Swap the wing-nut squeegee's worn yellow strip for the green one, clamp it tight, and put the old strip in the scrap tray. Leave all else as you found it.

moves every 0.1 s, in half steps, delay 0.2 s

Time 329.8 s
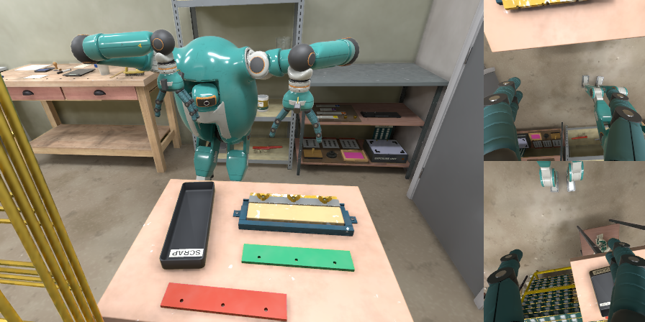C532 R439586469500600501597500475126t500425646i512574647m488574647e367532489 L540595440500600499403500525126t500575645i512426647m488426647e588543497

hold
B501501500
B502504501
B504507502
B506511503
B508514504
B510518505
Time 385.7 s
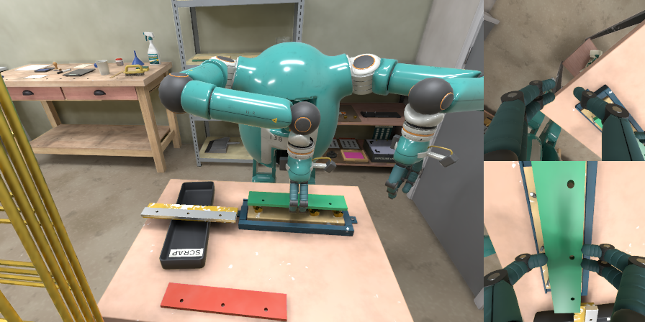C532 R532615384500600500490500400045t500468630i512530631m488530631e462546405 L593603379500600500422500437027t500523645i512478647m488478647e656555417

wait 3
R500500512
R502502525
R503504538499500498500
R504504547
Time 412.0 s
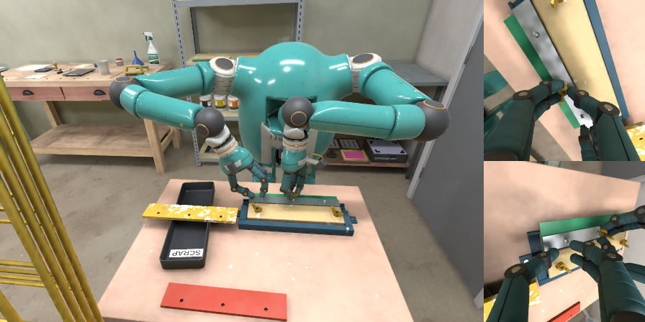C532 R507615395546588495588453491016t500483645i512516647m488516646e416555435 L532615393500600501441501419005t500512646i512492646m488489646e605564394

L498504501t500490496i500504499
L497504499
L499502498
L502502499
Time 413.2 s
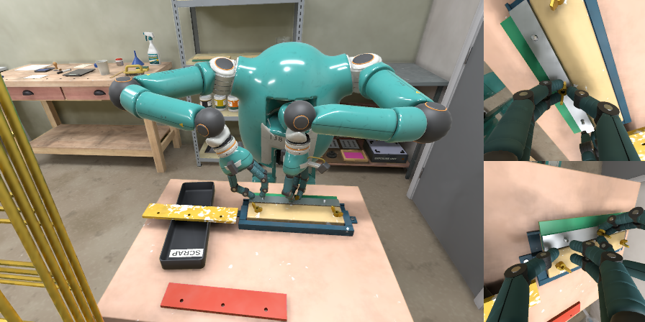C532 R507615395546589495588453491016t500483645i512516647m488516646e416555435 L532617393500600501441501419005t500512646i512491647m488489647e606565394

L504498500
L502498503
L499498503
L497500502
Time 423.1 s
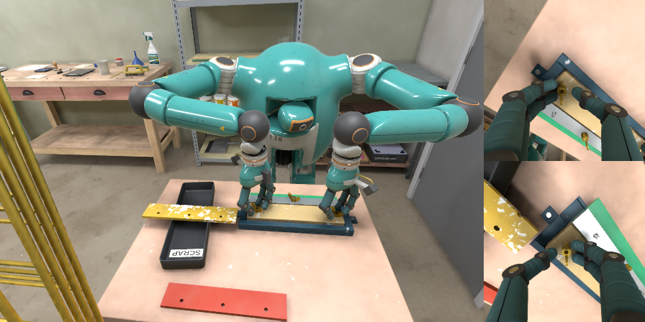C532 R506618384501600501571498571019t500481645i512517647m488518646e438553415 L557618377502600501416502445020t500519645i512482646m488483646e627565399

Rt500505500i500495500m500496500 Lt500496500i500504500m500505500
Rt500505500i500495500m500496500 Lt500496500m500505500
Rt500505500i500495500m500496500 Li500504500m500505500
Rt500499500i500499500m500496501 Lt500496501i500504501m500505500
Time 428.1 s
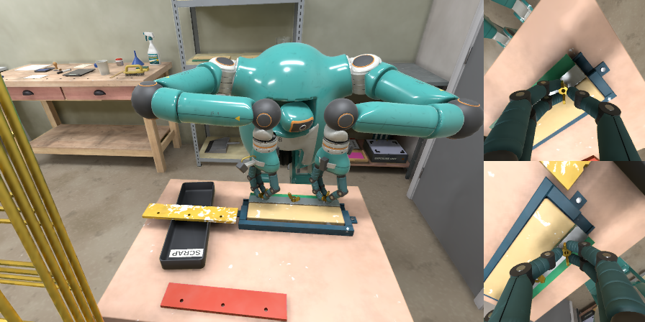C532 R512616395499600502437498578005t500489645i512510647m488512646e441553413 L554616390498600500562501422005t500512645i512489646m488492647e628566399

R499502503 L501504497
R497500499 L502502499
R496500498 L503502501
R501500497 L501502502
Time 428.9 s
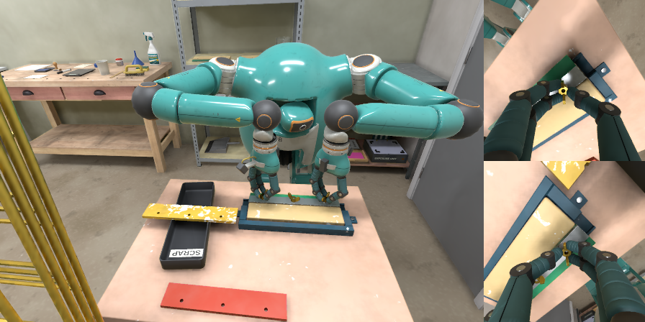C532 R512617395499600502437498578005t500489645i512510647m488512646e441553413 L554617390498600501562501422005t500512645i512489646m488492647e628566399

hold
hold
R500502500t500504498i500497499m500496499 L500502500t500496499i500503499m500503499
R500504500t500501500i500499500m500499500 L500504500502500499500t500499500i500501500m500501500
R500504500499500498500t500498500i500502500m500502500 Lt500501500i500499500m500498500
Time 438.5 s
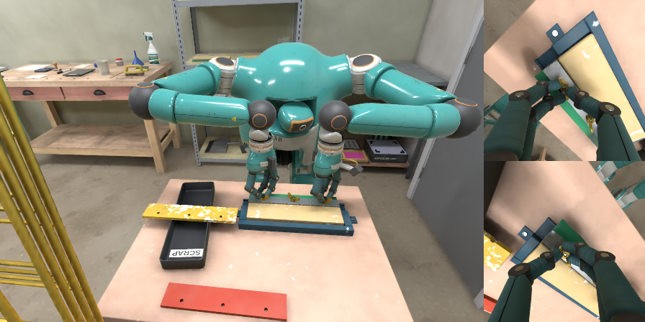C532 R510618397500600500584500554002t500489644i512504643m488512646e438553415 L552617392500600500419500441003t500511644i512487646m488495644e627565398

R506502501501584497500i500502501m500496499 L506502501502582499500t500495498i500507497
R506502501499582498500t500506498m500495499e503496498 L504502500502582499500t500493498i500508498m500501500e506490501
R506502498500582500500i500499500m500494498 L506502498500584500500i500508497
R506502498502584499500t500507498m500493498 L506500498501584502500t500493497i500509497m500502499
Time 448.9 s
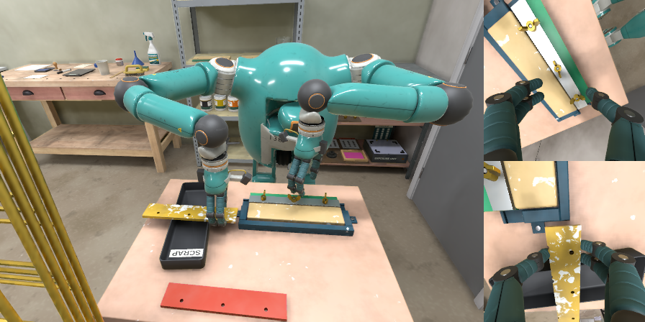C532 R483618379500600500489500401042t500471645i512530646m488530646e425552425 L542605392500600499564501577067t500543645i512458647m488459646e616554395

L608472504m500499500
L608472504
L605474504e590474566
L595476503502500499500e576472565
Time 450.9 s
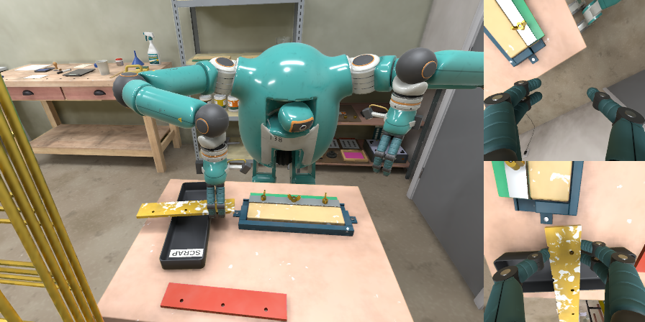C532 R481613381497600500507500400042t500471645i512530646m488530647e424550426 L591592394500600500564500577069t500544645i512457647m488457646e659544421

R476500525500446500500
R476500525501446502500
R477500524501446502500e480488527
R477498524500448500500
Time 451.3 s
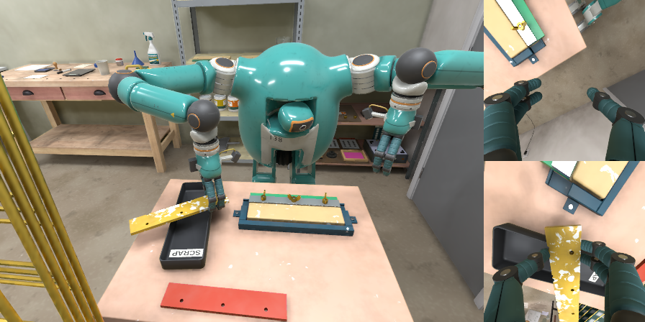C532 R476613387497600499547500412042t500471645i512530646m488530647e419549432 L590592394500600500564500577069t500544645i512457647m488457646e659544421

R479498526500448500500
R477500527498446501500
R476500525498446501500
R477498524500446500500
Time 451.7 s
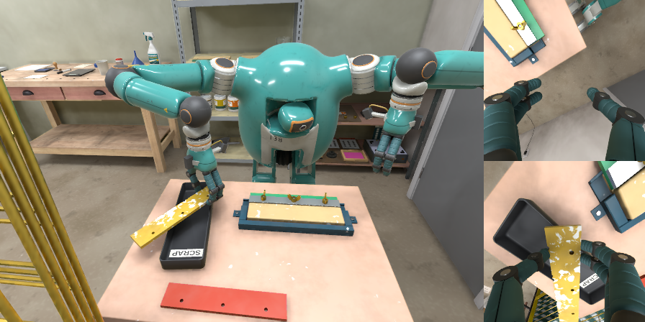C532 R471613392498600498578500437042t500471645i512530646m488530647e414547438 L590592394500600500564500577069t500544645i512457647m488457646e659544421

R477500524501446502500
R477500524501446502500
R479498523500452500500
R483500521500460500500
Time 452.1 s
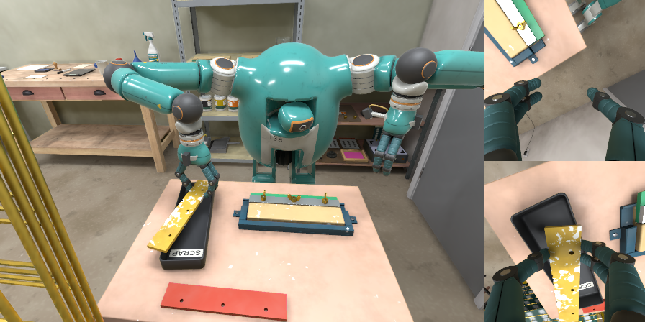C532 R466613398499600497597500474042t500471645i512530646m488530647e410546446 L590592394500600500564500577069t500544645i512457647m488457646e659544421

R487500513498470501500
R493500507498482501500
R497500502500492500500
hold
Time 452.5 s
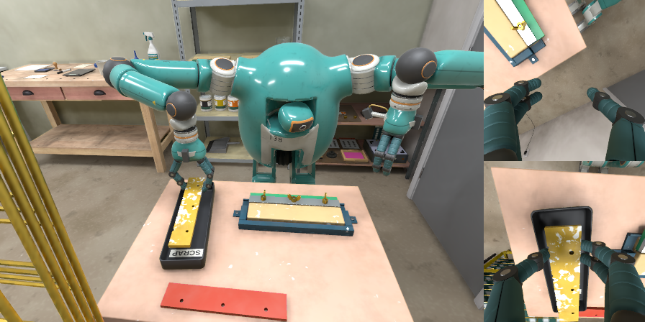C532 R463613402500600496600500501042t500471645i512530646m488530647e407544452 L590592394500600500564500577069t500544645i512457647m488457646e659544421

hold
hold
hold
R501510502506502501500
R500522504512502500500
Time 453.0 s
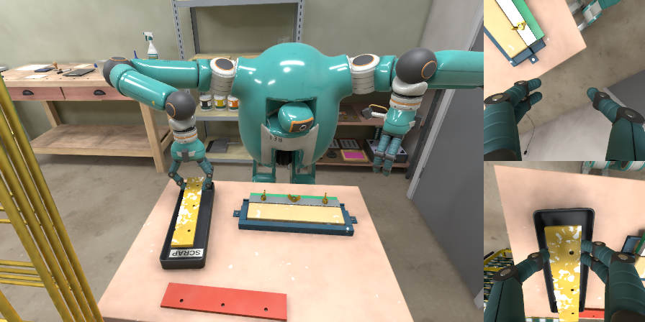C532 R462613402500600497600500504042t500471645i512530646m488530647e407544453 L590592394500600500564500577069t500544645i512457647m488457646e659544421

R500528504514502500500e509512477
R501528502514502500500e509510477
R500522500510500501500
R500516500507500500500
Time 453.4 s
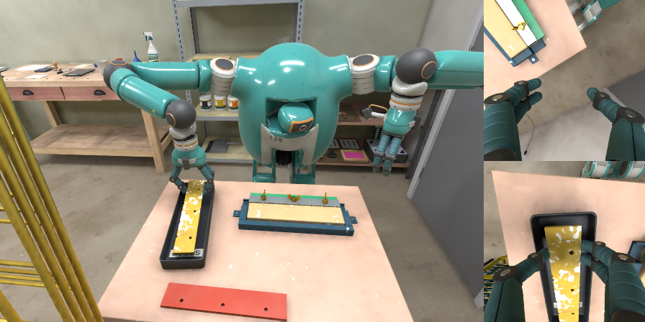C532 R463617403500600506600500502042t500471645i512530646m488530647e408546450 L590592394500600500564500577069t500544645i512457647m488457646e659544421

R500510500
hold
hold
Rt500522493i500482495m500481495
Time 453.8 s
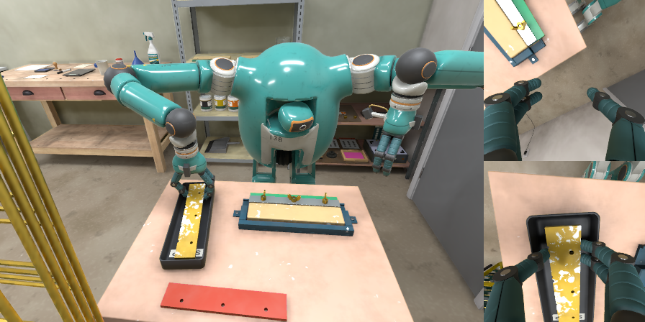C532 R463621403500599510600500502042t500471645i512530646m488530647e409548447 L590592394500600500564500577069t500544645i512457647m488457646e659544421

Rt500508498i500494499m500493499
Rt500499500i500501500m500501500
Rt500498500i500502500m500502500
Rt500498500i500503500m500503500
Rt500497500i500503500m500503500
Ri500503500m500503500
Ri500502500m500503500
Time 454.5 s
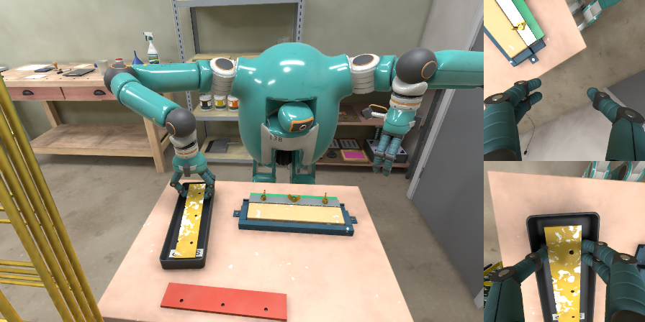C532 R463620403500599510600500502049t500467645i512533646m488533647e409548447 L590592394500600500564500577069t500544645i512457647m488457646e659544421

hold
hold
R500498500
R500496500
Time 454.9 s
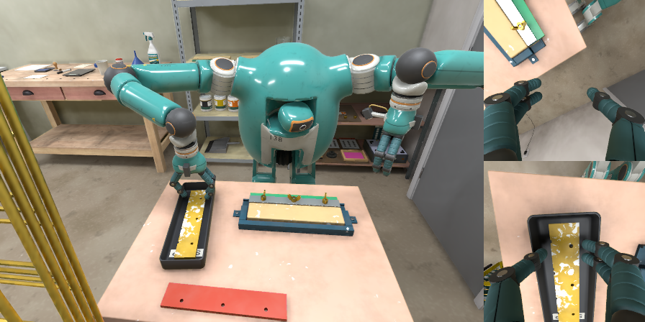C532 R463620403500599510600500502053t500465645i512535646m488535647e409548447 L590592394500600500564500577069t500544645i512457647m488457646e659544421

R500492500
R500486500
R500478500t500499500
R501460502
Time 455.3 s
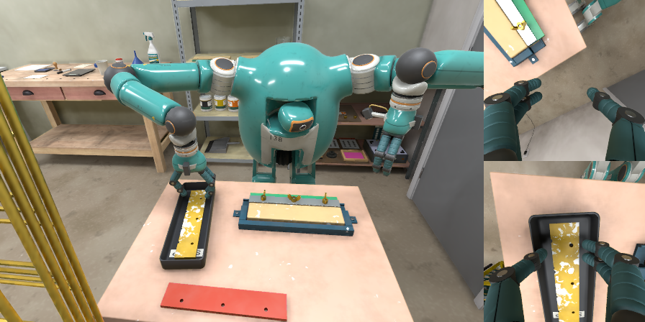C532 R463619403500599510600500502053t500465645i512535646m488536647e409548447 L590592394500600500564500577069t500544645i512457647m488457646e659544421

R500440507
R502426522494500499500
R505420537490500499500
R504428543488500500500
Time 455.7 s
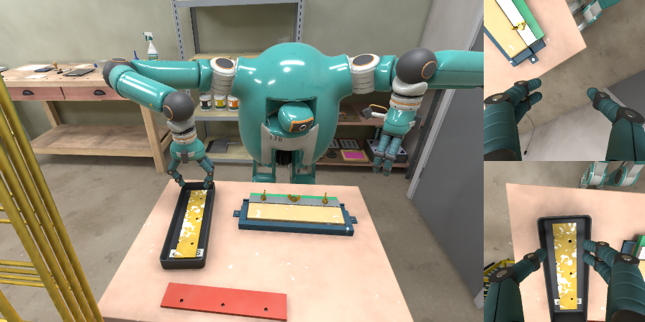C532 R463609404500600509600500502054t500464645i512535646m488536647e409545448 L590592394500600500564500577069t500544645i512457647m488457646e659544421

R503442538490500499500
R503462527494500499500t500499501
R501478516497500499500 L500500500
R500490507
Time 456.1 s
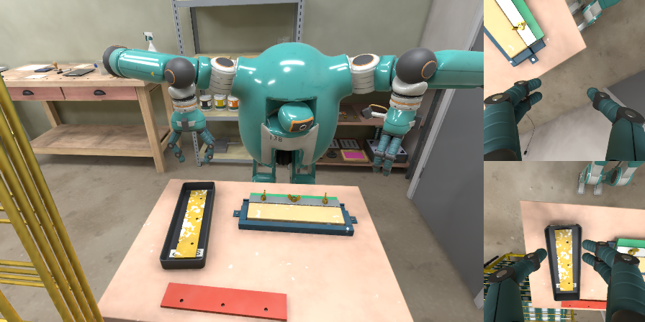C532 R463594412500600501600500502054t500464645i512535646m488536647e406537459 L590592394500600500564500577069t500544645i512457647m488457646e659544421

Ri500501500
hold
hold
hold
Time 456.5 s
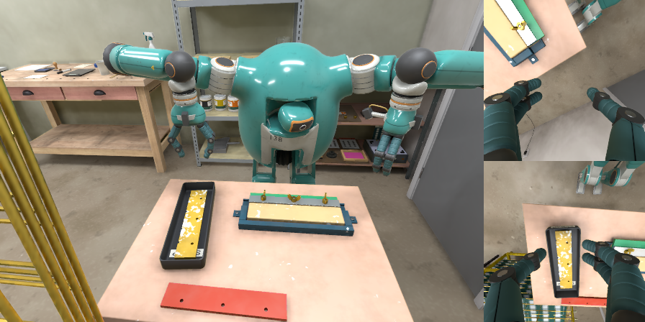C532 R463592414500600500600500502055t500463646i512535646m488536647e406536461 L591592394500600500564500577069t500544645i512457647m488457646e659544421

hold
hold
hold
hold
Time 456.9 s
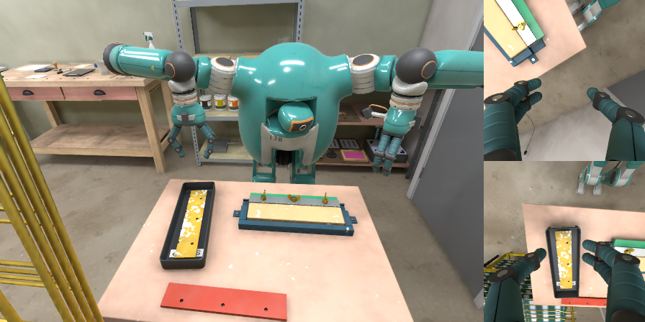C532 R464592413500600500600500502055t500463646i512535646m488536647e406536461 L591592394500600500564500577069t500544645i512457647m488457646e659544421

hold
hold
hold
hold
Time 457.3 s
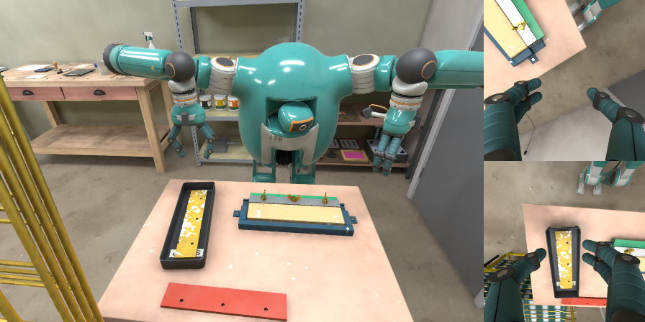C532 R463592413500600500600500502055t500463646i512535646m488536647e406536461 L591592394500600500564500577069t500544645i512457647m488457646e659544421

done
